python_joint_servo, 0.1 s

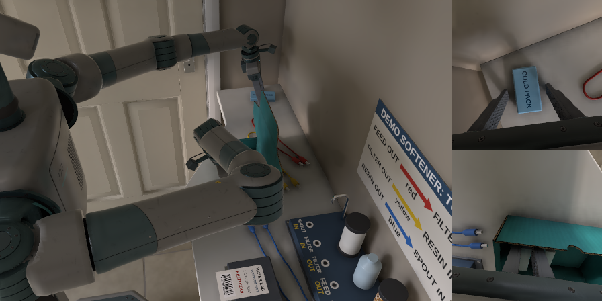R joints 86 -11 -110 92 -116 77 -70, 533 188 23, 35 0 -94, 0 100 0, 20. L joints 63 52 -55 39 77 -72 -31, 713 676 16, 25 -6 -97, -22 -98 0, 85. Torso joints 758. Base. Camera 344 -628 978, 12 72 -68, 98 -17 0
right.servo_j([1.496, -0.185, -1.924, 1.604, -2.022, 1.339, -1.221])
right.gripper.move(0.020)
left.servo_j([1.101, 0.903, -0.963, 0.674, 1.351, -1.261, -0.548])
left.gripper.move(0.085)
torso.move(0.758)
base.move(0.000, 0.000, 0.000)

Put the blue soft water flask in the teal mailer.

right.servo_j([1.496, -0.185, -1.924, 1.603, -2.021, 1.339, -1.223])
right.gripper.move(0.032)
left.servo_j([1.101, 0.903, -0.963, 0.674, 1.352, -1.263, -0.548])
left.gripper.move(0.045)
